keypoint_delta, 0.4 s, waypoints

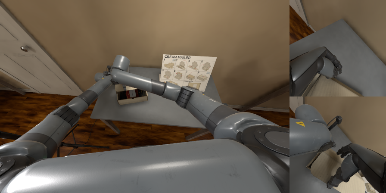R -141 531 437, 4 97 -23, -17 24 96, 91, tips 17 -7 123, 29 101 125, 6 100 125, -17 100 121. L -204 663 577, 80 55 24, 59 -62 -52, 0, tips 16 -41 123, 24 -52 124, 6 -51 124, -13 -51 121. Base. Head -6 58. Camera 1524, 0 85 53, 100 0 0

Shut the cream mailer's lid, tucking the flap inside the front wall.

R500502502498498502500499491t500504501i500498501m500500499r500497500 L500500500t501497499i500503499m500500499r500500500 B500500500
